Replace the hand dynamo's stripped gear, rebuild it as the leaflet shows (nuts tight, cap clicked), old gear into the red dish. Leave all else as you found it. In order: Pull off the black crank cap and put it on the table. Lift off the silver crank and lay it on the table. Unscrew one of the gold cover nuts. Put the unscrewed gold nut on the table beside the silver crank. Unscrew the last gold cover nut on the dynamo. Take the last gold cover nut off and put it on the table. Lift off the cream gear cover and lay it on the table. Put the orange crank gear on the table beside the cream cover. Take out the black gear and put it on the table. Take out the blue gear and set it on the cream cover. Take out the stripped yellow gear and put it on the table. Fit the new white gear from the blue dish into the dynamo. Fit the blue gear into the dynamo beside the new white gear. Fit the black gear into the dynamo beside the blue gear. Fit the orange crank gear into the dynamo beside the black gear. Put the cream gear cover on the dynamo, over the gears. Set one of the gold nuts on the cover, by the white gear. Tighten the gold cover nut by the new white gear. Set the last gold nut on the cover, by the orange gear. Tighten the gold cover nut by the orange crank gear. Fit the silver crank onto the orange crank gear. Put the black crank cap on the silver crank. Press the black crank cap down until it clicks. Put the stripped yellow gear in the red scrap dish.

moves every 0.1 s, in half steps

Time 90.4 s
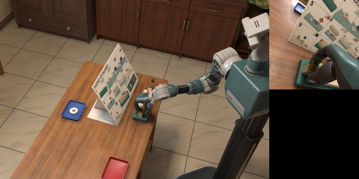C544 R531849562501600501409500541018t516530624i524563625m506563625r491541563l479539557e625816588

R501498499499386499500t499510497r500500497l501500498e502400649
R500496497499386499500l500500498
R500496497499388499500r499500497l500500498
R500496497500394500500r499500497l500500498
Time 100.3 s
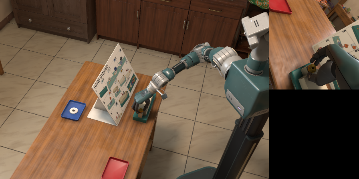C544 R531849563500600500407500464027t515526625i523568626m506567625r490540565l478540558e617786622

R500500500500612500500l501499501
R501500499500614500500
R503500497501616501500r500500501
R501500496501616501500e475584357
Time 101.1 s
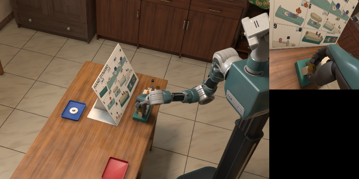C544 R531849562500600500451500587027t515526625i523568626m506567625r490540566l479539559e618822573

hold
hold
hold
hold
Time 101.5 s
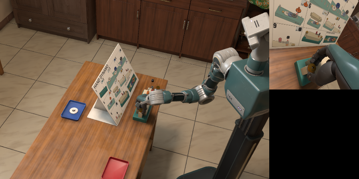C544 R531849562500600500451500587027t515526625i523568626m506567625r490540566l479539559e618822573

R501500499
R501500499
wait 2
Rt500506500i500493500m500495500
R501500499500498500500
Rt500506500m500495500
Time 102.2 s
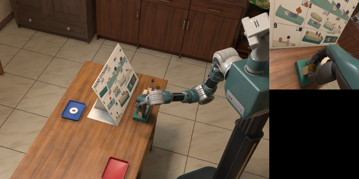C544 R531849562500600500450500587020t515529625i524563626m506564626r490540566l479539559e617822573

R504498498500490500500t500504499i500497499m500499499
R503500500500452500500t501508497i499496498m500498498r500500498l500500499e521482563
R501500499501412499500t501512496i499494498m500495498r500500497l500500497
R503498500501390499500i499494498m500495498l501500497
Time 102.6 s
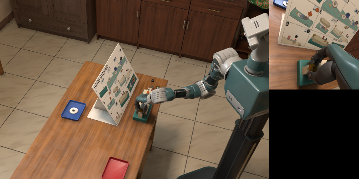C544 R531849562501600501425500566018t516530624i524562626m506564625r490540565l479539558e621818585

R501498499500386500500t500512497r500500497e523414643
R500498500499384499500i499494498r500500497l501501498
R499496499499386499500l500500498
R499496499500392500500r500500497l500500498
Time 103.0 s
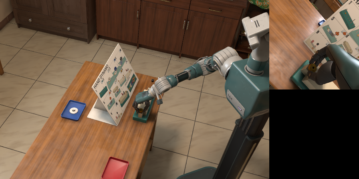C544 R531849562501600501400501491017t516530624i524562625m506563625r490540561l479540555e622797613

R498496496499396501500l500500498
R498496496497410500500r500501497l500501498
R497496497499428499500
R497496497500440500500
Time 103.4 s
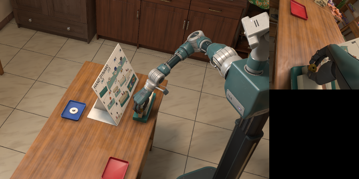C544 R532849562501600501426501432017t516530625i524561625m506563625r490540558l479540553e604768629

R496496499501442501500r499501498l500501499e435432500
R496496502501440501500
R496496502500436500500
R496496499499432499500t498513496r500502499l500501499
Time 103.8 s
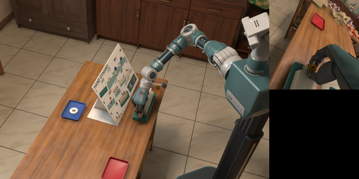C544 R531849562501600502461502408017t517530625i524562625m506562624r490541557l478541552e595762628

R496496499499420499500
R497496497500402500500
R497496497500390500500t497511497i499493498
R498496496501386499500
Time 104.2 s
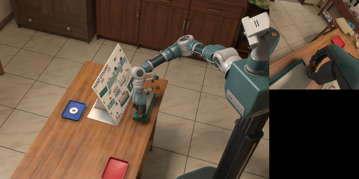C544 R531849562500600501517501401017t517531624i524563626m506563625r490543556l478542551e589776620

R498496496501410499500
R500496497500452500500
R500496497
R500496497500498500500
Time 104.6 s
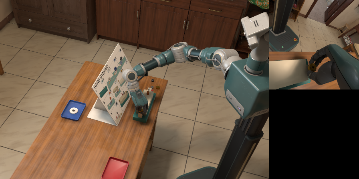C544 R531849562500600500563500422017t516531624i524563626m506563625r490543556l478542551e583780613

hold
hold
Rt499506498i499497499m500498499
R500496497500510500500t501500500i500499500m500499500
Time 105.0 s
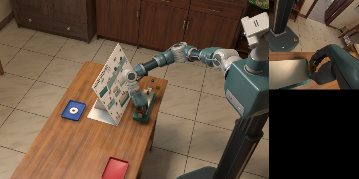C544 R531849562500600500563500422018t516531624i524563626m506563625r490543556l478542551e582780613

R500498497500548503500t500499500i500501500m500501500
R500498497500588503500t500499500i500502500m500502500
R500498500499610501500t499498500i500502500m500503500
R501498499499610501500t500498500i500502500m500503500e553432557
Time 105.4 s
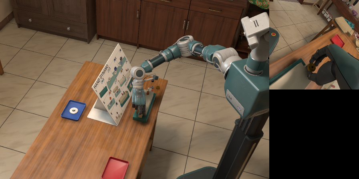C544 R531849562501600501505501400023t516528625i525566626m506566625r490543556l478542551e591775621

R501498499499594501500t500498500m500501500
R500496497499576504500i500502500
R500498497500566503500r500499502l500499501
R503498497499560501500i499500500m500501501r500498506l501498505e495448512
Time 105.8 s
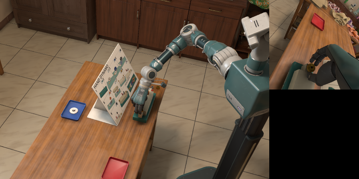C544 R531849563501600501452501412026t515526625i525568626m506566625r490542557l478541551e595760628

R505500494497556500500r500499504l500498504e516488509
R505500491497554500500r500499503l501498506e555552505
R505500494499556501500r500500502e582596497
R503498500500562503500e593616479
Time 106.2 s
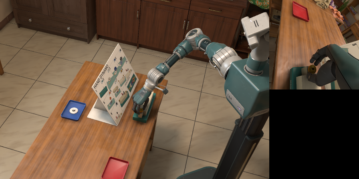C544 R531849562501600500425500434028t515525625i524567626m506567626r490541561l479539557e604767629

R503500500501578501500t500502499r500500502
R501500501500596500500r500500502
R503500500500608500500r500500502
R501500499501614501500r500500502l500500501
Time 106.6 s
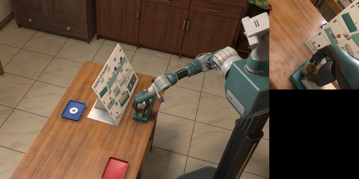C544 R531849563501600499400501492026t515527624i524567626m506567626r490541564l479539558e622797614

R501500496501616501500
R501500496501616501500r500499501e486596359
R501500496500614500500r500499501
R501500496500608500500
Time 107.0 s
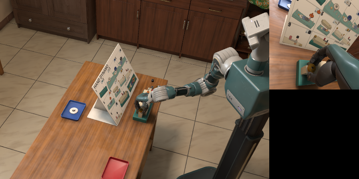C544 R531849563499600499434500575026t515527624i524567626m506567626r490540566l479539559e621818585

R503500494501570499500
R503500494
hold
hold
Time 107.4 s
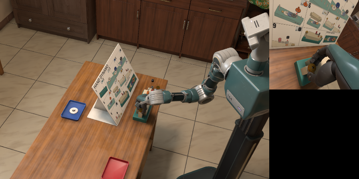C544 R531849563500600500451500587026t515527624i524567626m506567626r490540566l479539559e617822574

R503500497500500500500
Rt500501501i500495500m500496500
R501500499500498500500t500503501i500493500m500494500
Rt500504500
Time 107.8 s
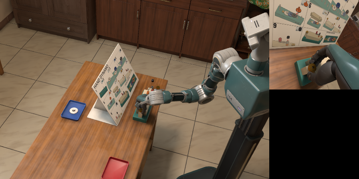C544 R531849562500600500451500587021t515528625i524563626m506564626r490540566l479539559e617822574

R503498500500496500500t500506499i500499499m500496499
R504498498500490500500t500504499i499496499m500498499
R503498500500452500500t500508498i499494498m500496498r500501498l500501498e521480563
R500498500500412500500i499493498r500500497l501500497
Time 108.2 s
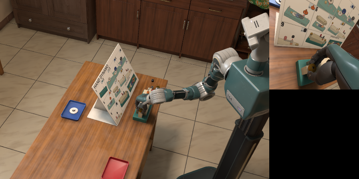C544 R531849563501600500432500573018t516529624i524562626m506562625r490540565l478539558e619820579

R503498500500390500500r500500497l501501497e535434639
R501498499500386500500t500509497r500500497l501501497
R500498497500384500500t500510497i499494498m500496498r500500497
R500496497500386500500t500511497i499493498r500500497l500500498
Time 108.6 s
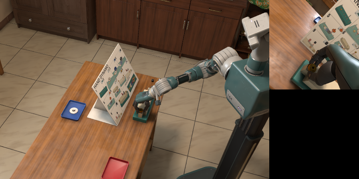C544 R531849563500600501400500501017t516530624i524562625m506562625r490540561l479540555e624804607

R500496497500392500500r500500497l500500498
R501498496499396499500l500500498
R500496497499412499500t499511497r500501497l500501498
R500496497500432500500
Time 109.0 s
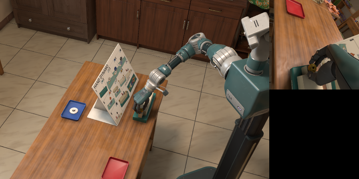C544 R531849563501600501419501442017t515530624i524561625m506562625r490541558l479540553e609774627

R498496496499444501500t500510498i499495499l500501498
R499496499500446500500t500511497i499494498r499501499
R497496503501446499500t501510497i499496499m500497499l500501499e464476494
R499496501500440500500t500512497i499495498r499501499e505548488
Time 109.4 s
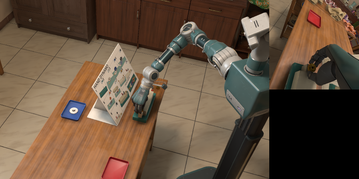C544 R531849563501600501448502415017t516529624i524562626m506561625r490542556l478542551e595757629

R501498499499434499500i498493498m500497499r500502499
R501498499499428499500
R501498496501412499500t498510497i498491497m500496498
R503498497501394499500
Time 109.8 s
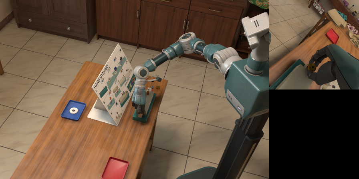C544 R531849562500600501498501400017t516531624i524563626m506562625r490543556l478542551e594771624

R503498497501386499500
R503496497500396497500
R501496499501434499500
R501496499501474499500
